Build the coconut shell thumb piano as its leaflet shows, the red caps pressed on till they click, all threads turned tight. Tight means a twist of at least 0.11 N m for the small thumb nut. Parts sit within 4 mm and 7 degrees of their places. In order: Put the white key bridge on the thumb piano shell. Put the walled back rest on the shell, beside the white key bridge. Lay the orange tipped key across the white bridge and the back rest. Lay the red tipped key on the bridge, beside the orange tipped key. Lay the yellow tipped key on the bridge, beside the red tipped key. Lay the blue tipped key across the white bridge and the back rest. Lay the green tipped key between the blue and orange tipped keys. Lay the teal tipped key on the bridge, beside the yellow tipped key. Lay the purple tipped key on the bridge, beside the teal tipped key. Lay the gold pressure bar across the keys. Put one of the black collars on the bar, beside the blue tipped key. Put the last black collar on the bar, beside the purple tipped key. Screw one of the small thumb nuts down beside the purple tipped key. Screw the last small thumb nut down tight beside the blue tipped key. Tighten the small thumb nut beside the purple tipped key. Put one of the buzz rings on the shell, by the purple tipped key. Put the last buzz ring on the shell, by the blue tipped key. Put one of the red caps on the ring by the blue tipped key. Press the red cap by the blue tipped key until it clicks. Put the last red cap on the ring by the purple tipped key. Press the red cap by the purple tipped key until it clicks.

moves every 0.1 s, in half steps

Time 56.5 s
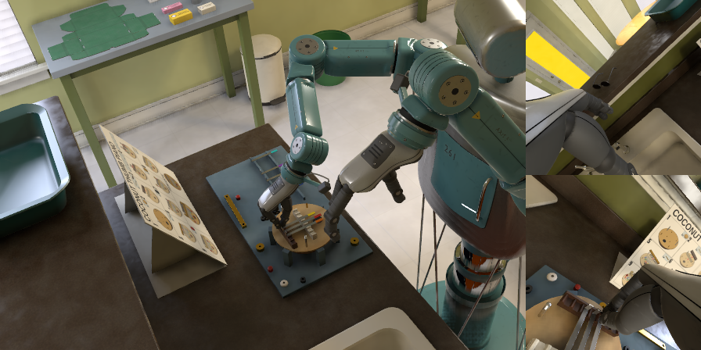C543 R477759481501600499404501471000t515538625i518549625m507545563e504692560 L517654389500600500590500544096t515512623i521394624m504394625e587659401

hold
Rt502510497i500497499
Rt501503499i500499500
Rt500499500i500501500
Rt500498500i500501500
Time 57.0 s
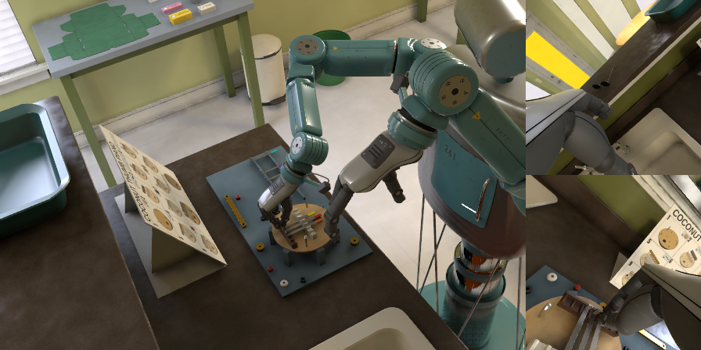C543 R477759481501600499404501471000t515536625i517550625m507545563e504692560 L517654389500600500590500544096t515512623i521394624m504394625e587659401

Rt500498500i500502501
Rt500498500
Rt500496500i499509502m500499502
Rt500495500i498514501m500499505
Rt500498499i498510500m500500506
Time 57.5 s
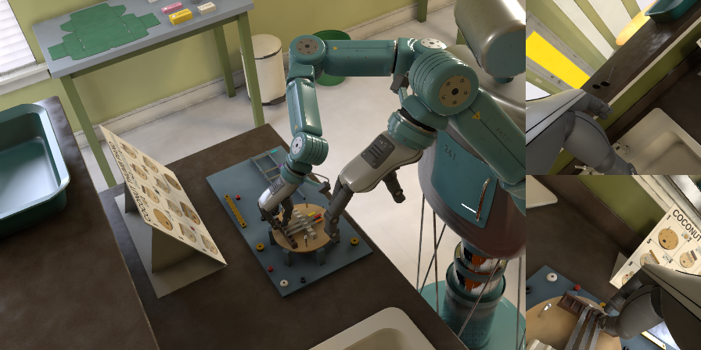C543 R477759481501600499404501471005t515531625i516557627m507544566e504692560 L517654389500600500590500544096t515512623i521394624m504394625e587659401

Rt500501500i499504499m500500506
R500498500t500503499m500500503
R500490500t500504500m499500502
R500480500t500501500i500501500m499500502e502484501
R500466500e504474502
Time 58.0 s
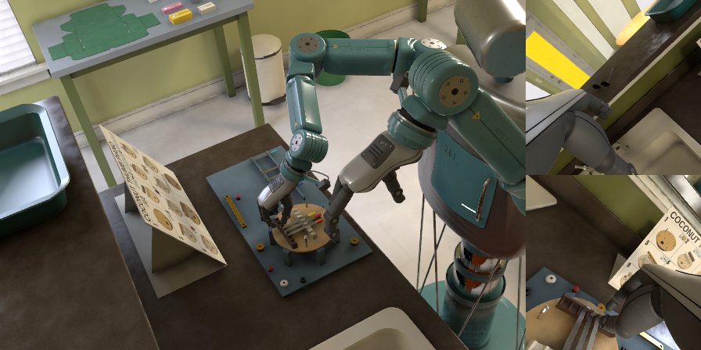C543 R477756481501600499404501471003t515534624i516560626m506544571e504691561 L517654389500600500590500544096t515512623i521394624m504394625e587659401

R499458502m500500502
R499466517500498500500
R498480539500496500500m500500501
R496490565500494500500m500499501
R495496586500492500500
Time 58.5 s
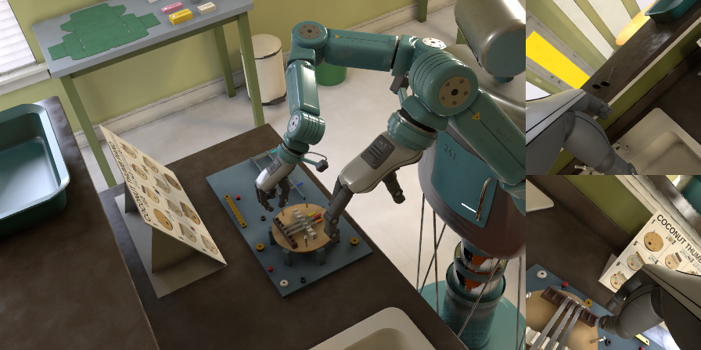C543 R476750491501600499405501468004t515533624i516561626m506544573e506687569 L517654389500600500590500544096t515512623i521394624m504394625e587659400

R497504598500490500500m500499501
R496510599502488501500
R495516597502488501500e541516592
R496524595500490500500e546516585
R496536589500492500500
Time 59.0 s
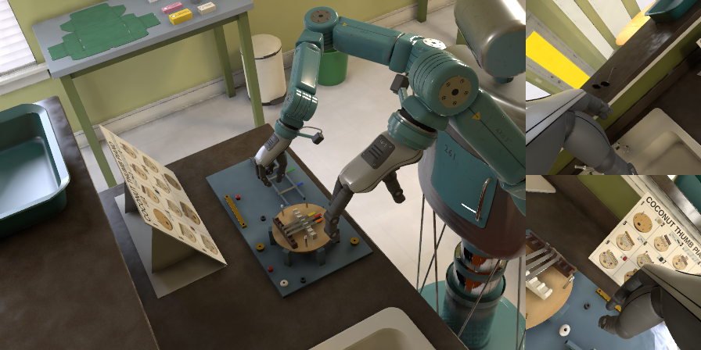C543 R475754517500600499409500459004t515533624i516560626m506543574e517692595 L517654389500600500590500544096t515512623i521394624m504394625e587659401

R497546578500492500500
R498548552
R499540526502498501500
R498524508
hold
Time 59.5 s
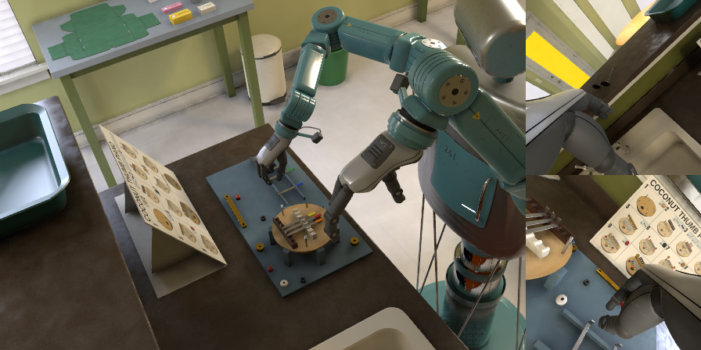C543 R474763526500600500410500456004t515533624i516560626m506543574e523697604 L517654389500600500590500544096t515512623i521394624m504394625e587659401

R500500500
hold
hold
R500518500
R499536502
R499544502
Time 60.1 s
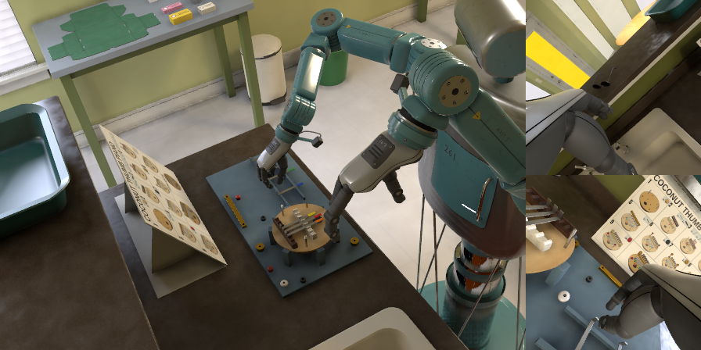C543 R474768527500600500410500456004t515533624i516560626m506543574e522698603 L517654389500600500590500544096t515512623i521394624m504394625e587659401

R500540500
R502532501
R500522500
R500512500
hold
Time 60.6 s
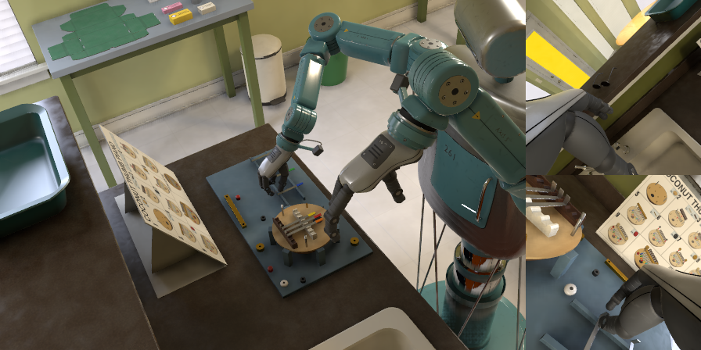C543 R474774527500600500410500456004t515533624i516560626m506543574e521700602 L517654389500600500590500544096t515512623i521394624m504394625e587659401

R500502500499498497500
R500500500t500503500i500497500
R500500500500500500500t500505500i500494500
Rt500505500
Rt500505500i501494500
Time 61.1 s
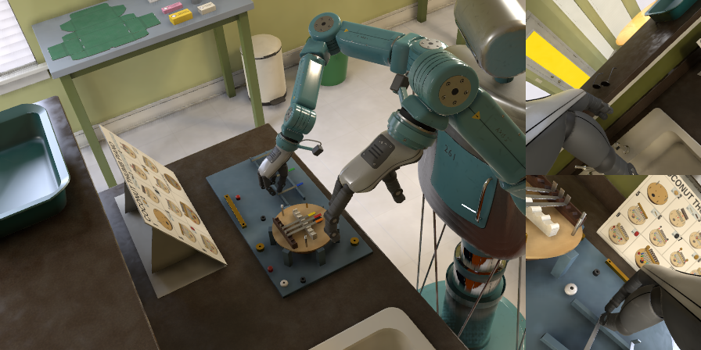C543 R474774526500600500410500456000t515538625i516555626m506543574e521700602 L517654389500600500590500544096t515512623i521394624m504394625e587659401

R500498500t500505500i501495500
R500490500t500505500i501496499
R500476500t501503498i501495498
R501454494t501507497i501491497m500500498
R502434481500502500500t501510496i501488496m500500497e497474497
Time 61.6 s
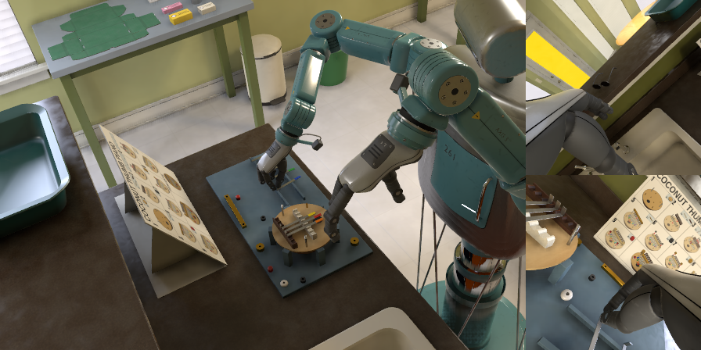C543 R475767526500600500410500456000t515540624i517552626m506543573e522699603 L517654389500600500590500544096t515512623i521394624m504394625e587659401

R507426457500504500500m500500497e482468476
R511428433500504500500t501511496m500500497e468468454
R515442416500506500500i502490496m500500497e457464436
R515454406500508500500m500500497e452464418
R518466400501508498500
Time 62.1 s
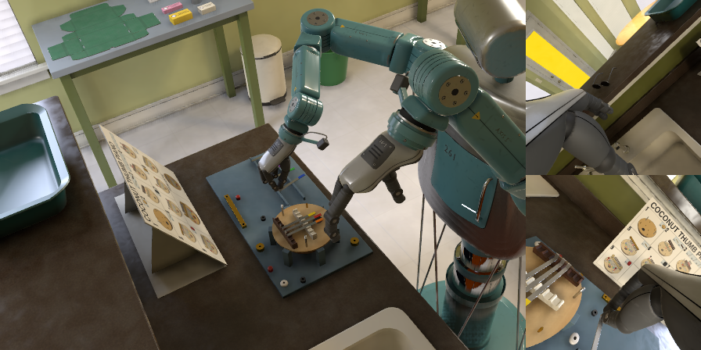C543 R478752506500600500408500461000t515540624i517552626m506543568e514690590 L517654389500600500590500544096t515512623i521394624m504394625e587659401

R518472396500508500500m500500497
R518482396500508500500
R518488396500508500500t502510497m500500497
R518492396500508500500e483486390
R518498400499508502500m500501498e491490392
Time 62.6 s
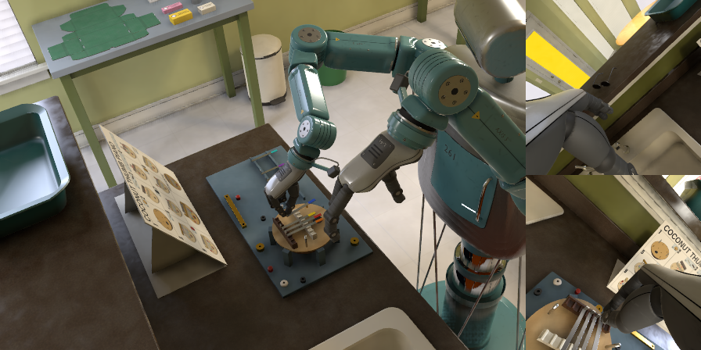C543 R482748478501600500405501468000t515540624i517552626m506543565e505686562 L517653389500600500590500544096t515512623i521394624m504394625e587659401

R514506423499506502500e497498417
R510516450
R504526478m500501499
R501534494
R500524500
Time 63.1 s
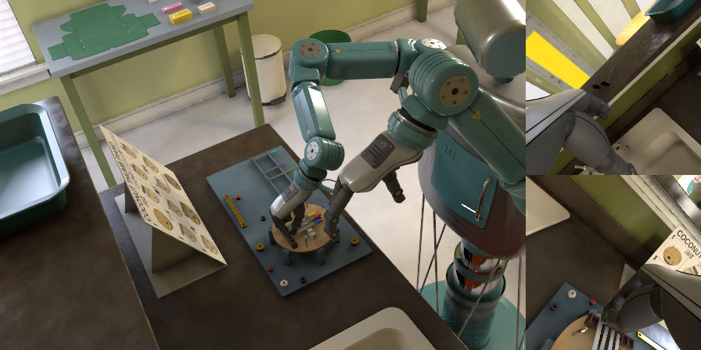C543 R484754469500600500405500470000t515540624i517552626m506545563e505688549 L517654389500600500590500544096t515512623i521394624m504394625e587659401

R500508500
hold
hold
R499504502499504502500
R502506501497508505500
R504508502497510507500
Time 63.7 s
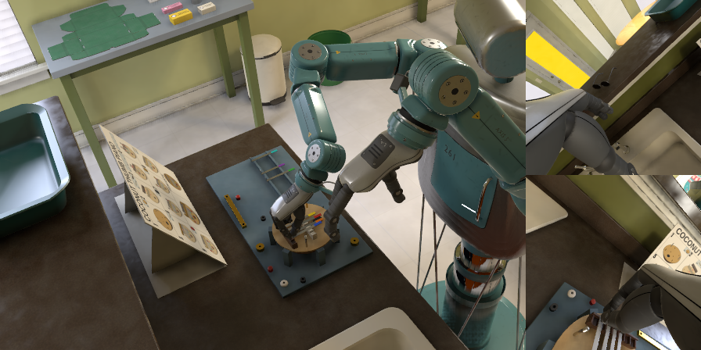C543 R484755469499600499404498473000t515540624i517552626m506545563e504689548 L517654389500600500590500544096t515512623i521394624m504394625e587659401

R502506501497508507500
R502506501497508505500
R502508501497508505500
R502510501498504504500
R500510500499498502500
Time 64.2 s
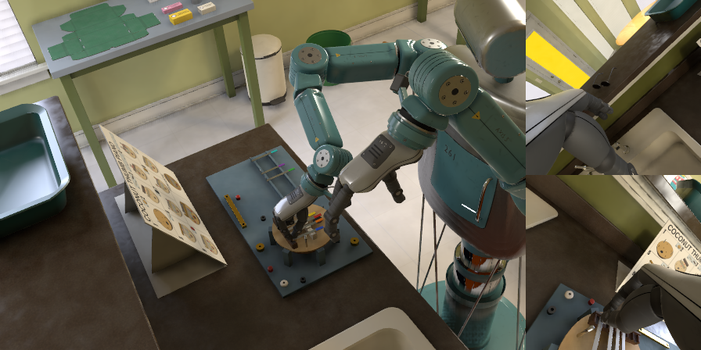C543 R484757469493600497403493479000t515540624i517552626m506545563e504691547 L517654389500600500590500544096t515512623i521394624m504394625e587659401

R500508500500496500500
R499506502500496500500
R498506499500496500500
R498506499500496500500
R498504499500496500500
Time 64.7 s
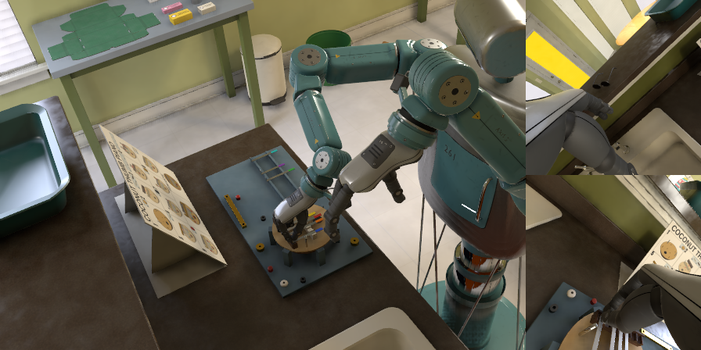C543 R484759469493600497403493475000t515540624i517552626m506545563e504692548 L517654389500600500590500544096t515512623i521394624m504394625e587659401

R498504499500496500500t503511496
R498504499500496500500
R496504498500496500500
hold
hold
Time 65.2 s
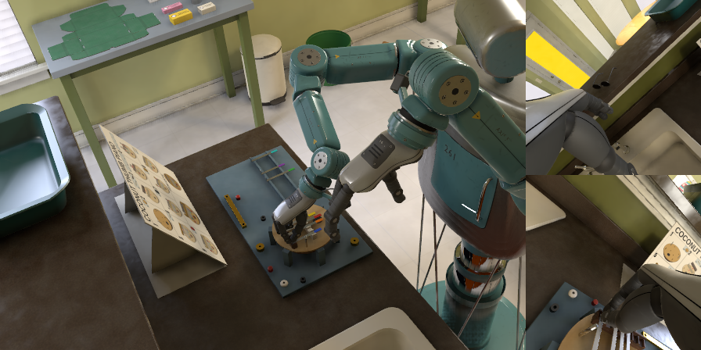C543 R484759469493600496404493472000t515541624i517552626m506545563e504692548 L517653389500600500590500544096t515512623i521394624m504394625e587659401

hold
Rt501505498i500495498
R500500500t499500500i500499500
Rt500499500i500501500
Rt500499500i500502500
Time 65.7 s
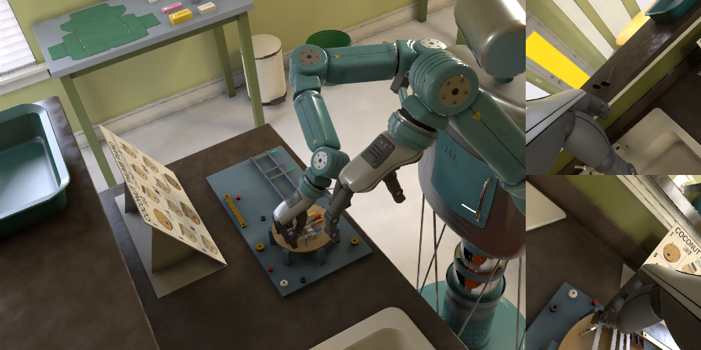C543 R484759469493600496404493472000t515539624i517552626m506545563e504692548 L517654389500600500590500544096t515512623i521394624m504394625e587659401

Rt501498500i500502500
Rt501498500i500505500
Rt501497499i500508499
Ri499509499
Rt500499499i499509497
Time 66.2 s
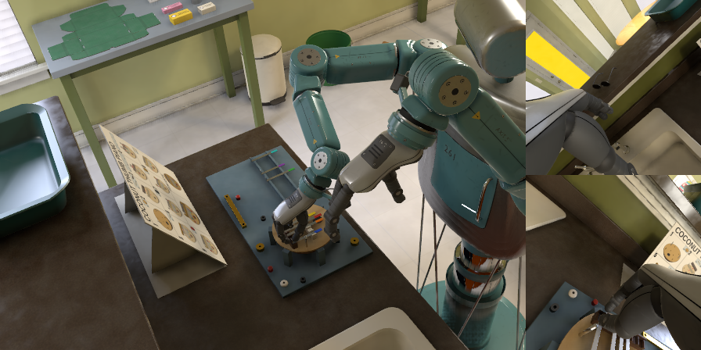C543 R484759469493600497404493472001t516535624i517558625m506545563e504692548 L517654389500600500590500544096t515512623i521394624m504394625e587659401

Rt500500501i499504500m500498503
R500494500t500500501i500500501m500499503
R500484500m500499507
R500472500t499498500i499500500m500500509e503476503
R500460500
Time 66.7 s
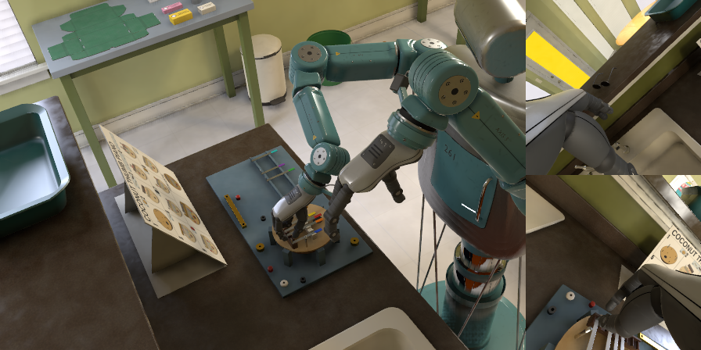C543 R483755469493600496404492472003t515534625i516560625m506543572e504690549 L517653389500600500590500544096t515512623i521394624m504394625e587659401

R496460514i499501500
R491474538501498498500
R486486564502494496500
R479494587502494496500
R476498599502494496500e513498605
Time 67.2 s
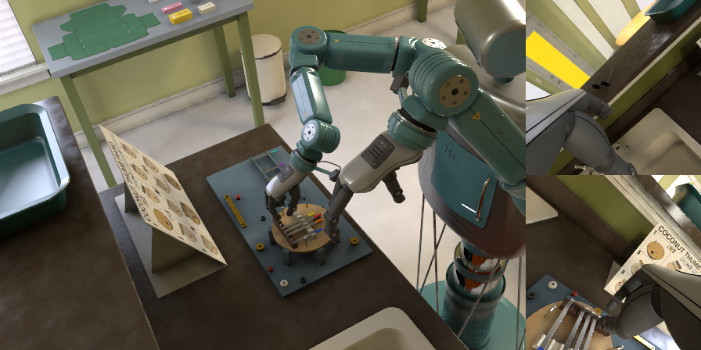C543 R480750484495600497405494469004t515533625i515561625m506544574e505687562 L517654389500600500590500544096t515512623i521394624m504394625e587659401

R476500604501492498500e524500606
R476504604503492497500
R476506604503494497500
R476510604502494496500
R474510603502492496500
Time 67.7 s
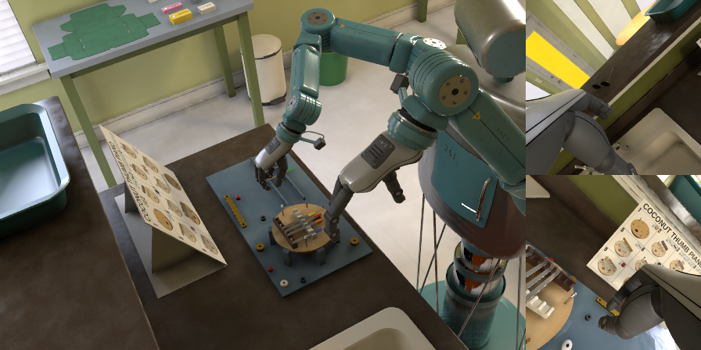C543 R474751511498600498407497463004t515533625i515561625m506544574e514690590 L517654389500600500590500544096t515512623i521394624m504394625e587659400

R475514601503492497500
R477518602503494497500
R476526599502494496500
R478534595501494498500
R482540576501494498500
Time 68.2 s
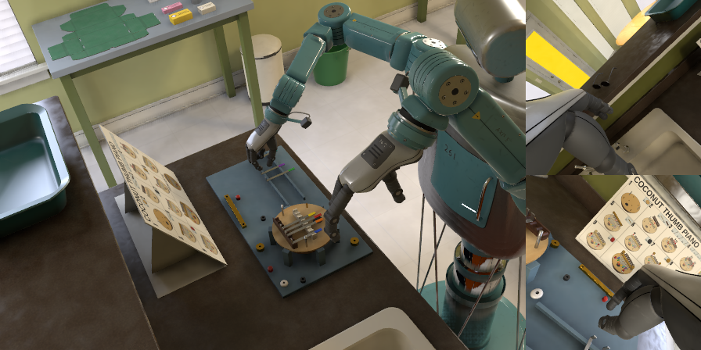C543 R468758537500600500410500457004t515533625i515561625m506544574e527697608 L517654389500600500590500544096t515512623i521394624m504394625e587659401

R489540548
R494532522
R497516507502500501500
R499504502
hold
hold
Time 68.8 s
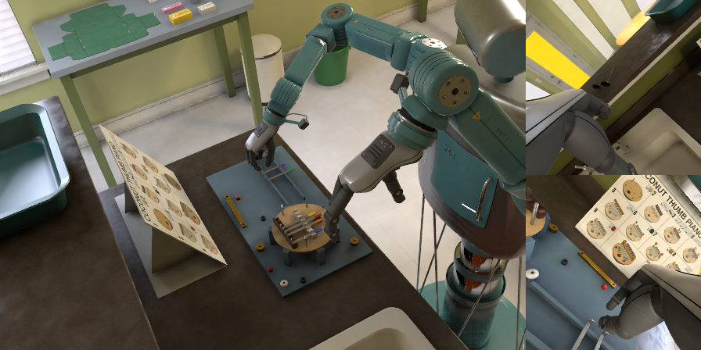C543 R467763542500600500410500456004t515533625i515561625m506544574e530699611 L517654389500600500590500544096t515512623i521394624m504394625e587659401

R500518500
R499536502
R499544502e490500493
R499540502
R500530500
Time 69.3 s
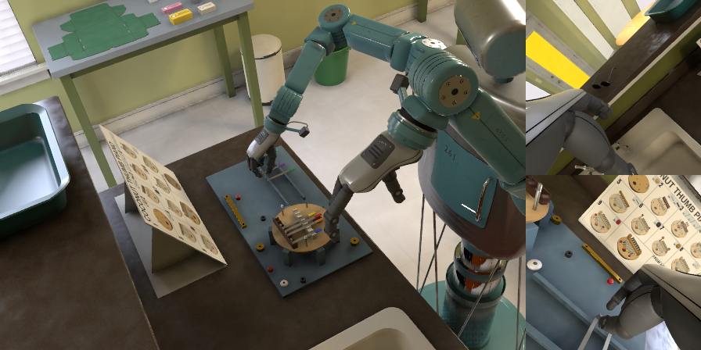C543 R467771542500600500410500456004t515533625i515561625m506544574e528699609 L517654389500600500590500544096t515512623i521394624m504394625e587659401

R503524499
hold
R500504500
hold
Rt500506500i500496500
hold
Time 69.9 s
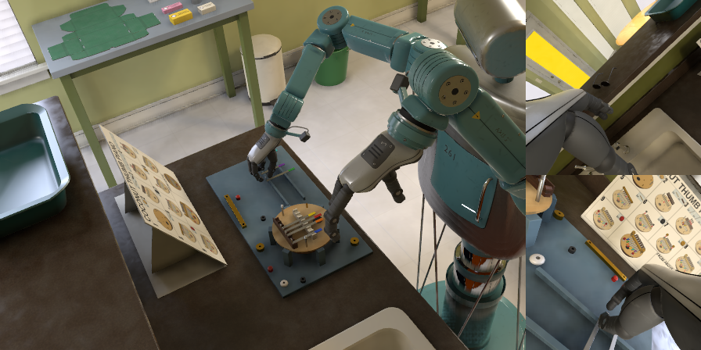C543 R467774542500600500410500456003t515534625i516560625m506544574e528700609 L517654389500600500590500544096t515512623i521394624m504394625e587659401

Rt500506500i500495500
Rt500505500i500495500
Rt500505500i500495500
Ri500495500
R500494500t501504498i501496498
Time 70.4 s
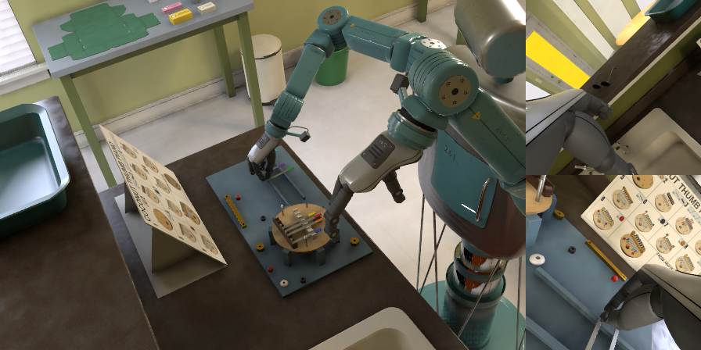C543 R467774542500600500410500456000t515541625i516555626m506544574e528700609 L517654389500600500590500544096t515512623i521394624m504394625e587659401

R500486500t501508497i501493497m500500498
R500466496t501511495i502490495m500500497
R502442486500502500500t501511496i502491496m500500497
R507430466i502490496m500500497
R514430441500504500500m500500497
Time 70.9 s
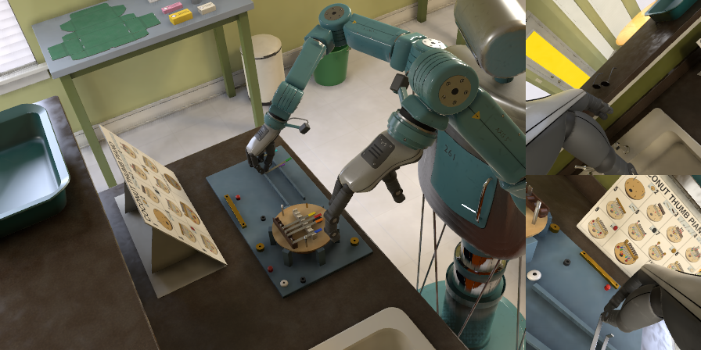C543 R468763539500600500410500457000t515542624i517553625m506544571e528698609 L517653389500600500590500544096t515512623i521394624m504394625e587659401

R517440420500506500500m500500497
R521450408500506500500e450466446
R522462400500506500500m500500497e448464432
R523470398500506500500e449464421
R524480396500506500500
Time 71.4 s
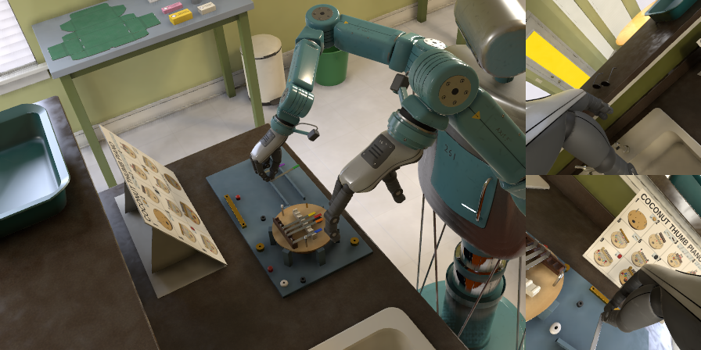C543 R473751515500600500408500462000t515542624i517553625m506544566e516690594 L517654389500600500590500544096t515512623i521394624m504394625e587659401

R522482396498506499500m500500497
R525486395498506499500
R525490395500506500500e467480394
R525496395500506500500t502510497m500501499e475480392
R522498396500506500500
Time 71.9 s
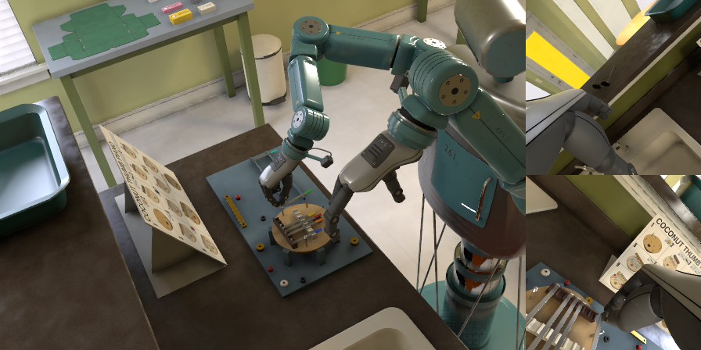C543 R479748487500600500406500467000t515542624i517553625m506544563e507684567 L517653389500600500590500544096t515512623i521394624m504394625e587659401

R521506413500506500500
R514512436
R509520462499502502500
R503530484
R501530498
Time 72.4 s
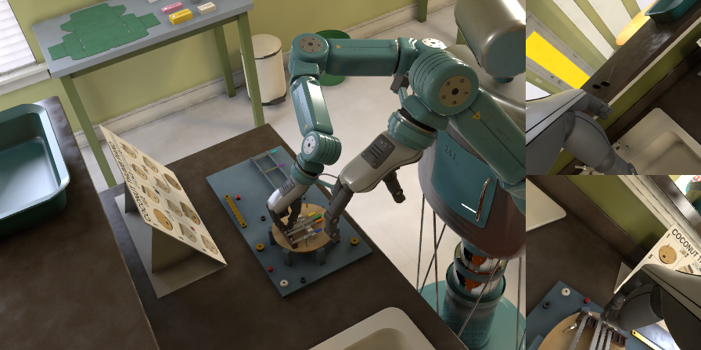C543 R483752472500600501405500470000t515542624i517554625m506545563e505687551 L517654389500600500590500544096t515512623i521394624m504394625e587659401

R499516502
R500504500498500499500
R500500500
hold
hold
hold
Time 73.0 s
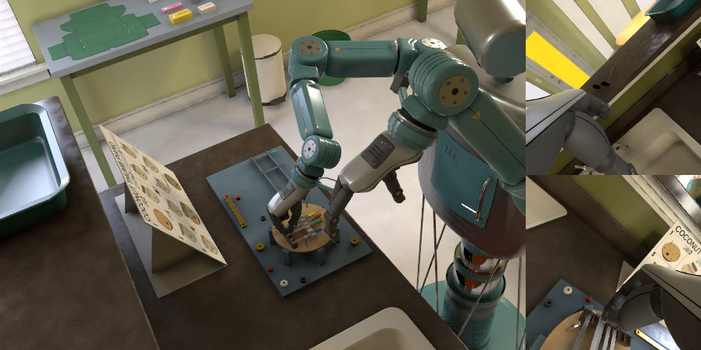C543 R482754472500600500405500470000t515542624i517554625m506545563e505688551 L517654389500600500590500544096t515512623i521394624m504394625e587659401

R501502503500502504500
R503506503498504508500
R505510503496504509500e500498500
R505510503496502509500
R502508501
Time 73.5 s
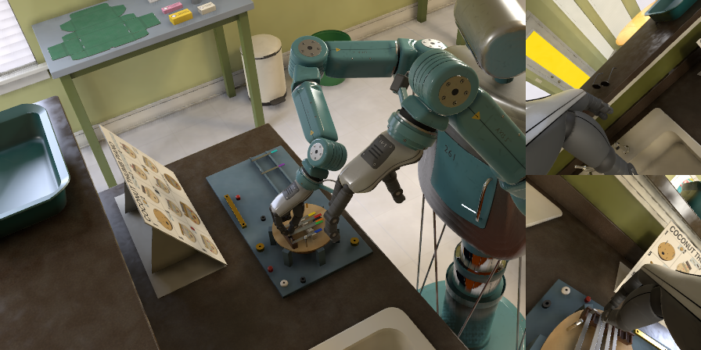C543 R483756473494600498404494473000t515542624i517554625m506545563e505688551 L517654389500600500590500544096t515512623i521394624m504394625e587659401

R501510503
R499510502500498500500
R500508500500496500500
R500506500500496500500
R500504500500496500500
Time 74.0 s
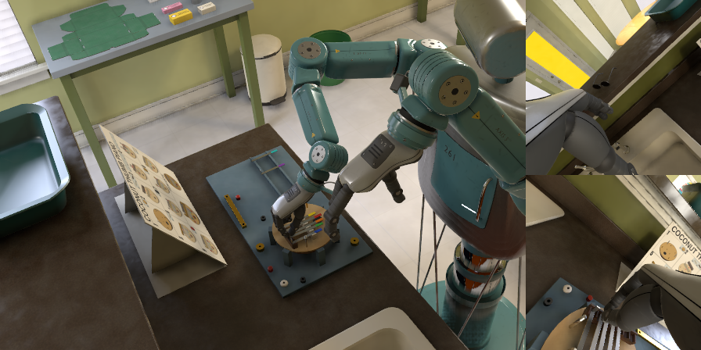C543 R483758473493600497405493471000t515542624i517554625m506545563e504689552 L517654389500600500590500544096t515512623i521394624m504394625e587659401

R498504499500496500500
R496506498500496500500
R496506498500496500500
R498504499500496500500
hold
